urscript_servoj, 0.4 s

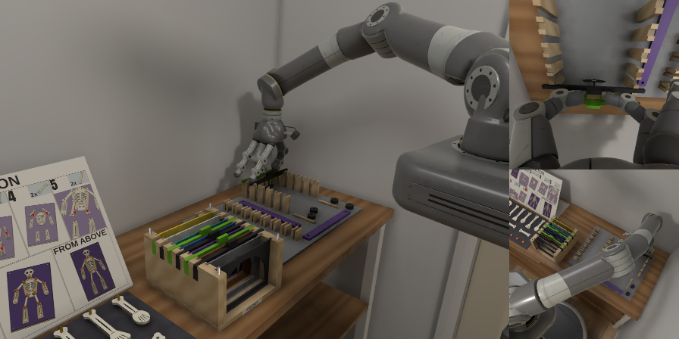R joints 30 75 39 60 -65 70 -109, 756 -138 91, 0 0 -100, -16 99 0, 32, tips 0 -28 158, 30 125 157, 0 26 160, -30 125 157. Torso joints 884. Base. Camera -159 740 559, 70 -62 -35, -65 -76 4
servoj([0.5218, 1.3009, 0.6867, 1.0395, -1.1264, 1.2210, -1.8998])
rq_move(202)
set_thumb([0.000, -0.028, 0.158])
set_index([0.030, 0.125, 0.157])
set_middle([0.000, 0.026, 0.160])
set_ring([-0.030, 0.125, 0.157])
set_torso([0.884])
set_base([0.000, 0.000, 0.0000])

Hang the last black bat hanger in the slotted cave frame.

servoj([0.5173, 1.3227, 0.6793, 1.0330, -1.1265, 1.2004, -1.8909])
rq_move(203)
set_thumb([0.000, -0.029, 0.157])
set_index([0.030, 0.125, 0.156])
set_middle([0.000, 0.027, 0.160])
set_ring([-0.030, 0.125, 0.156])
set_base([0.000, 0.000, -0.0001])
